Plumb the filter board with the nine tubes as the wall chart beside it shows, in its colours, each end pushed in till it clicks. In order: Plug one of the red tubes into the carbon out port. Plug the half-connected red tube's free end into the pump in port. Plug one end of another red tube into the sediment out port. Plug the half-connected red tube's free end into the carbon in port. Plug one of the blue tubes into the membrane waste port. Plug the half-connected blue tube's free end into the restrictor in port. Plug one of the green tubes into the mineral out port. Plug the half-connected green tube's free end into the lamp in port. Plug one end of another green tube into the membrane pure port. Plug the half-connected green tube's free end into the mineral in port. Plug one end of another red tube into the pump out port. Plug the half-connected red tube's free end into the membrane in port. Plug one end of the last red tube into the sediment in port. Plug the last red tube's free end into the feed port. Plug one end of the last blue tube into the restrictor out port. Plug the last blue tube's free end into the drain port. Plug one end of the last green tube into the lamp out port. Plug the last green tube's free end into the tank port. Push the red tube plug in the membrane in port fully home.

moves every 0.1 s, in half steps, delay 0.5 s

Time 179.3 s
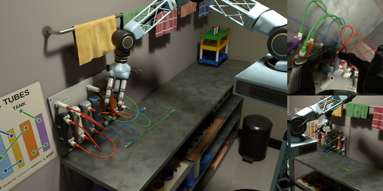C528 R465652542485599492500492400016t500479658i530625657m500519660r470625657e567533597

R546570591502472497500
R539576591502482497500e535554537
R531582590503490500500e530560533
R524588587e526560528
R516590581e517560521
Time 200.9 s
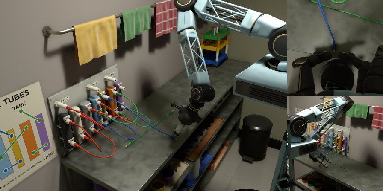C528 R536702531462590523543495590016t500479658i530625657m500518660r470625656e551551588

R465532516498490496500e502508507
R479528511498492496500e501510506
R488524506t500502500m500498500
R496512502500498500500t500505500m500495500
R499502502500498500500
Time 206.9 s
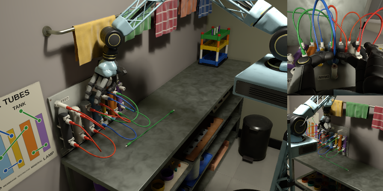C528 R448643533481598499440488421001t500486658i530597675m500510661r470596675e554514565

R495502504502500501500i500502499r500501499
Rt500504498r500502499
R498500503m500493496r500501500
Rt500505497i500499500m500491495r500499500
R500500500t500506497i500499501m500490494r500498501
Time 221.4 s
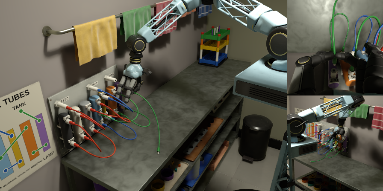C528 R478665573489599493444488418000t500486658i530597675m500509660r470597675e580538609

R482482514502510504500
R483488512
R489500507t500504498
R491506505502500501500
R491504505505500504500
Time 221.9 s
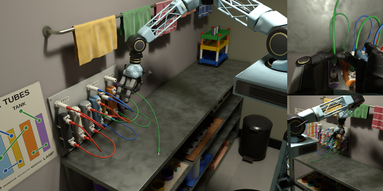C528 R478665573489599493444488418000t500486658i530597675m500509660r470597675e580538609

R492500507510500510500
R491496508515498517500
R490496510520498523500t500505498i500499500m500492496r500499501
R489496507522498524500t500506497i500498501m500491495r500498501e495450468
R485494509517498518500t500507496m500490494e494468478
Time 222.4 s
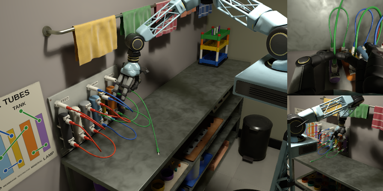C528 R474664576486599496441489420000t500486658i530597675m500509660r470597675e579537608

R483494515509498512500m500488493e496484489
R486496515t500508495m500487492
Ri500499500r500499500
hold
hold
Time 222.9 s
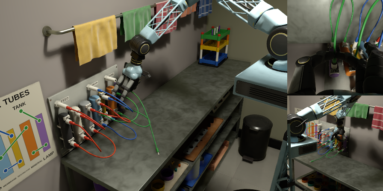C528 R472663577470595510444491418001t500486659i530596676m500510661r470596676e578526602

R498496503
R505496496
R506496495
hold
hold
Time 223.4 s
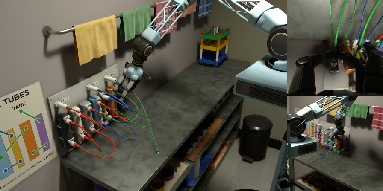C528 R471663578467594512445491417001t500486658i530594676m500510661r470594676e577526601

hold
hold
hold
hold
hold
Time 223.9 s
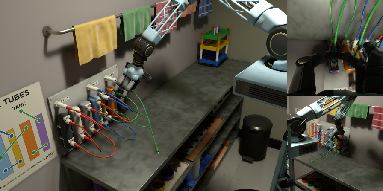C528 R472663578467594512444491417000t500486658i530595676m500509661r470594676e578524601

hold
hold
hold
hold
hold
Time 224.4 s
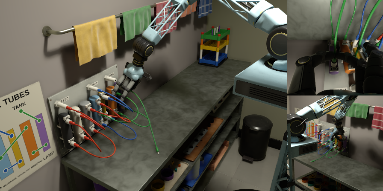C528 R472663577467594512444491417000t500486658i530595676m500509661r470594676e578524601

hold
Rt500508495
R500496500t500506496i500505498m500491494r500505498
Rt500500498i500517491m500499497r500517491
Rt500495500i500521487m500507499r500527483
Rt500493500i500524484m500509500r500521486
R504494498t500494500m500509500r500515489
R518480486500488497500i500509493m500505500
R536468473499474494500t500499500e537478511
R550470455499456492500e550498531
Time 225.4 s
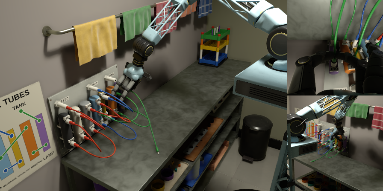C528 R472663577467594512444491417006t500483658i530612667m500512660r470614665e578524601

R557484443496444489500e548518542
R557502436495436486500e533530539
R553520432499432484500e511542531
R550532425501428483500e492554524
R548538421503422482500e476556514
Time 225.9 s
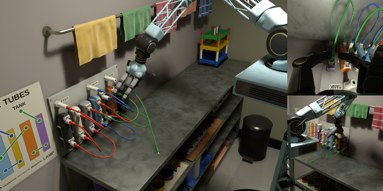C528 R479657571468595506461493408017t500479658i530624658m500519660r470625657e584521603

R550544420505418484500e462554503
R548544418508418483500e447548490
R544546420511420483500m500499500e436542475
R538550421514420485500e424538461
R530554422514418488500e417536451
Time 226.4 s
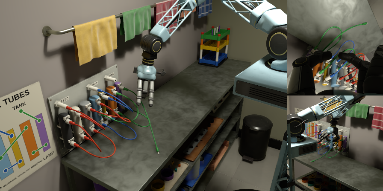C528 R493663552484598490525494403017t500479658i530624658m500519660r470625657e586532610

R524560423515418491500e411536439
R518566425518420493500e406536425
R512570423518420496500e408536419
R508570428517422501500e415538414
R506568436516428502500e425538417
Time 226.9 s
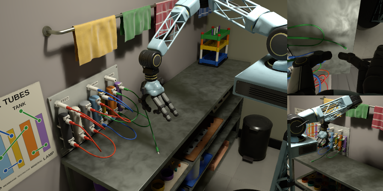C528 R506678528505600498589495455016t500479658i530624658m500518660r470625657e568543603

R504560445515438504500e439530425
R503546460509454505500e459524445
R502530474505470504500e476518466
R502512491503486502500
R501502498
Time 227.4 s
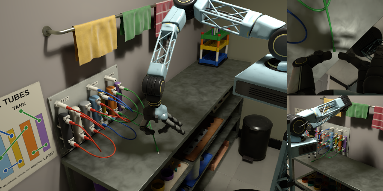C528 R508695511502599516598495520016t500479658i530624658m500518660r470625657e545554581

hold
hold
R500516520503510502500
R496534538509520505500
R496540538512524504500e491530495
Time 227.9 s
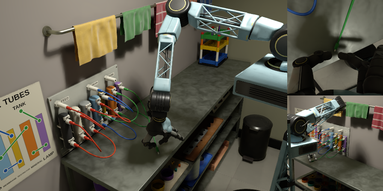C528 R508702505495598521590495543016t500479658i530624658m500518660r470625657e538557572

R498534529512522504500e489532489
R500530520510518503500e488526486
R500524510509512502500t500502499m500499500e488522483
R499512504504506501500t500505499m500495500
hold
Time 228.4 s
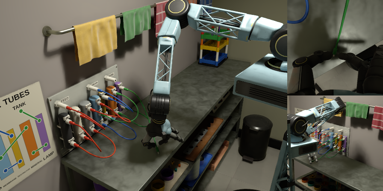C528 R508708511496596527595495532016t500479658i530624658m500518660r470625657e537561572

Rt500504500m500495500
Rt500504500m500495500
Rm500495500
R500500500t500504500m500495500
Rt500500499m500498499
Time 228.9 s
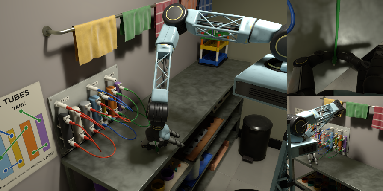C528 R507713514498595532597495522009t500482658i530624658m500515660r470625657e535566569

Rt500503498i500499501m500495497r500497502
Rt500504497i500494505m500493496r500493506
Rt500504498i500491508r500493506
Ri500491507m500494497r500492506
Ri500492506r500492506
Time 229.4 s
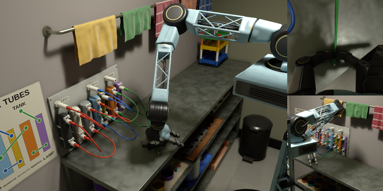C528 R507713514498595532597495522003t500485659i530624658m500511661r470625657e535566569

R500498500i500495504r500492506
R500494500500502500500t500504498i500498501m500494497r500492505
R500476503500508500500r500492505
R499454507498518499500i500499500m500493497r500492505
R496428515494534498500t500504498i500495503r500492505e527458536
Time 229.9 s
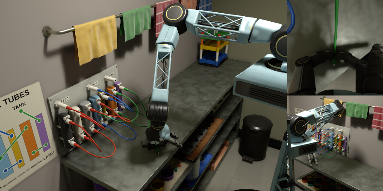C528 R507713514498595532597495522002t500485658i530610669m500510660r470613666e535566569

R493412522491548498500t500505498i500493504m500493496r500494503e539452551
R491406534488560499500t500506497i500493504m500492495r500497501e550448559
R489408537488566499500m500490495r500498500e557452564
R484412543488570499500t500507496i500496502m500489494r500497501e559458564
R482416547487570500500m500488493r500496502e562460561
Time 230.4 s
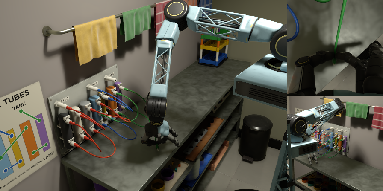C528 R507701516504595530600495503001t500485658i530606671m500510660r470601674e538560573

R475416549488570503500t500507496i500497501e564460557
R467416553489570504500e563458549
R459420557491570505500i500497501e560464544
R453424560491570508500i500497501
R450428558493570509500
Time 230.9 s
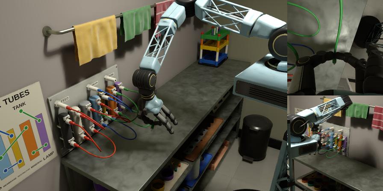C528 R504677527517598512583492445000t500486658i530599675m500509660r470596676e554546589

R450430555493570509500t500507496
R450434552494568511500e542464515
R450438552497568510500e538464509
R451446550499570512500e528460499
R449456546499568512500
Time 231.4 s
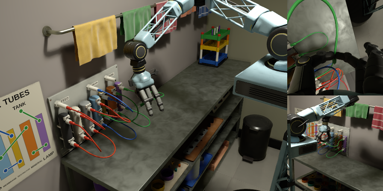C528 R493658540512599495537491408000t500486658i530595676m500509660r470595676e569535600

R448478541501562511500
R452502536503554510500
R460516525501540508500
R471520515501528506500
R485514509502514504500e491506495
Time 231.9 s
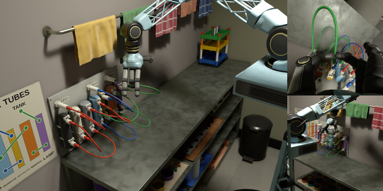C528 R479642554496599489474488404000t500486658i530595676m500509660r470595676e578525601

hold
hold
hold
hold
R489494501507504508500
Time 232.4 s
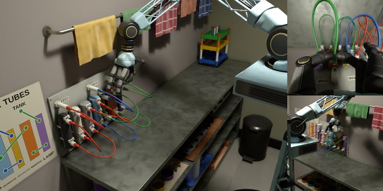C528 R469645560487599493443487419000t500486658i530595676m500509660r470595676e575523597

R482490504511508516500
R483492502509506512500
R491502505
R491506508
R492504507
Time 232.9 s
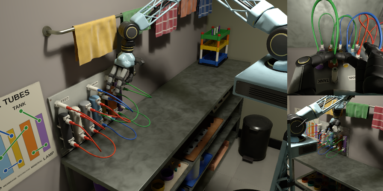C528 R467644561483599497442488419000t500486658i530595676m500509660r470595676e575521596

R492500504
R492498507500500503500
R490498510502500504500
R489496511
R486498512502500501500
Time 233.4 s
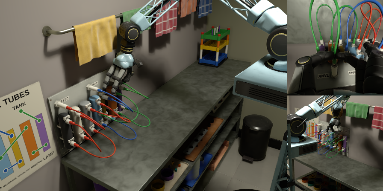C528 R464644562480598500441488420000t500486658i530595676m500509660r470595676e574519594

R482498517
hold
R491498511
hold
hold
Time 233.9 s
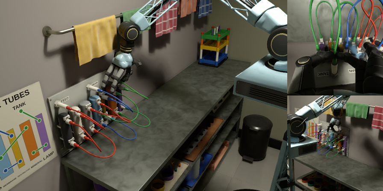C528 R462644564478598501441487420000t500486658i530595676m500509660r470595676e573519593

R498500503
R504500498
R505500496
Rt500506497m500490495
R503500500500500500500t500507497m500489494
Rt500507496
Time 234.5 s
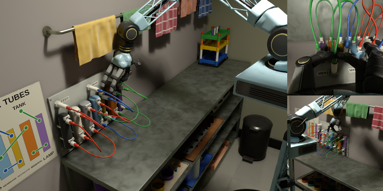C528 R462644564478597501441487420000t500486658i530595676m500509660r470595676e573519593

hold
Rt500504497i500508496m500493495r500508496
R502500501t500497499i500520489m500502498r500517491
Rt500493500i500522487m500509500r500521488
R500498500t500493500i500519487m500509500r500516489
Rt500494501i500513490m500508501r500512491
R501494498t500497500i500508493m500503500r500510492
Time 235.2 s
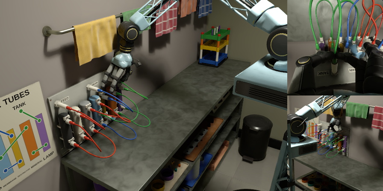C528 R462644564478597501441487420000t500487658i530596675m500509660r470596676e573519593

R516478489t500499500e514484501
R531458476e528464496
R552442459500500497500i500504496e535446487
R567436443501500493500t500498500i500505496m500502500e540436478
R578442429500500487500t500495500m500505500e535440471
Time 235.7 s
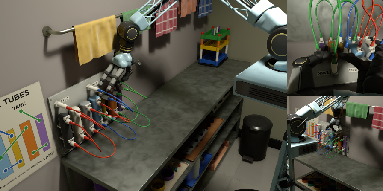C528 R462643564478597501441487420017t500479658i530624658m500519660r470622660e573518593

R587450421499498482500t500491500m500508500e526448470
R588460416497498478500t500489501i500501499m500510500e518456471
R589470415497500478500t500490501m500509500e510464470
R586478415499500479500e508470471
R580484420499500482500e505474471
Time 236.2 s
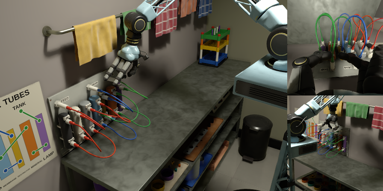C528 R477629551481598501441490420020t500477657i530624658m500521660r470623658e583504588

R565490436t500499500e507478478
R546494454
R524496476
hold
hold
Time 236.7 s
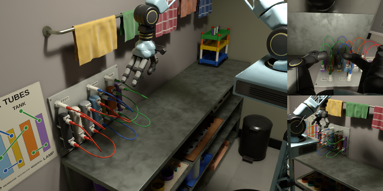C528 R501621529498600501440500420043t500466658i530625657m500532660r470623658e587493579

hold
R482500504t500503500m500498500
R459502507499498502500t500507500m500495500
R440504512499498504500m500492500
R432504516501498506500m500495500
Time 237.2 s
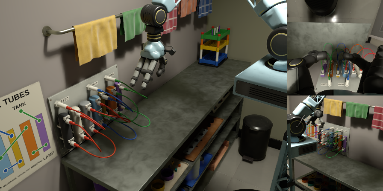C528 R507620522500600500440500420043t500466658i530625657m500532660r470623658e588490577

R423504514501498508500t500503500m500495500e464530505
R415506515500498513500t500502500m500496500e464534505
R408508517500498513500t500503499e462534503
R407508519500498513500t500503499e462534501
R405508518499498514500t500501499i500498501m500497499r500501499e460536499
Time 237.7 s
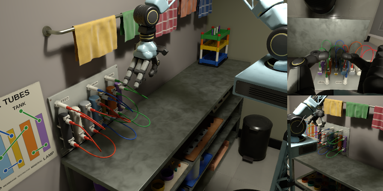C528 R495621525498600500441499419031t500472658i530625657m500526660r470623658e582495578

R405510518499498514500i500499500m500499500e461538498
R407514519502500514500e460540497
R410520519502500514500t500503499i500498502m500496498r500500499
R419534516500498513500t500502501i500501500m500501501r500503497
R436552514500498510500t500501501
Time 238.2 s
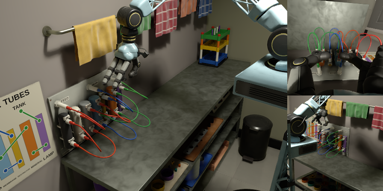C528 R470623529488599499443493418024t500475658i530624657m500522660r470623658e571506579

R463572509i500501499r500503497
R486586505t500501500m500498500r500503497e472546504
R499586502m500498499e478542506
R500578500t500503499i500498502m500495498r500503497e480536502
R500566500t500503500i500501500m500499500r500505496e483530499
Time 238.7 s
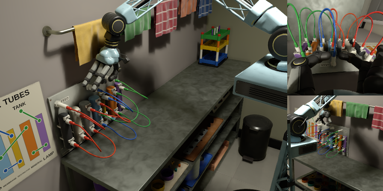C528 R447631534479598499445487417021t500476658i530625657m500521660r470621660e559518578

R500556500t500502499i500499501m500497499r500504497e486526499
R500542503t500501500i500501499m500501501r500505496e490520500
R502530501m500498500e492516501
R501516498i500504497m500501501
hold
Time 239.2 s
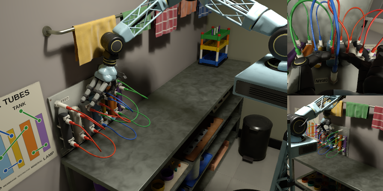C528 R445655535478598499445487417017t500478658i530624657m500518659r470621661e552530578

Ri500502498r500502498
hold
R499500502
R498508503
R498514506500502503500t500502500m500498500r500502498
